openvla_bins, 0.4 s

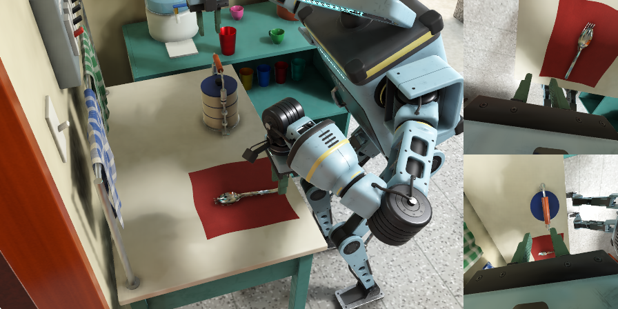R -64 -363 1340, 4 72 69, 96 -22 18, 37. L 117 71 1141, 3 73 69, -26 -66 71, 36. Base. Camera 1145, -3 -72 -69

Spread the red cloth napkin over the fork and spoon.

128 128 128 128 128 128 87 128 128 128 128 128 128 83 108 166 128
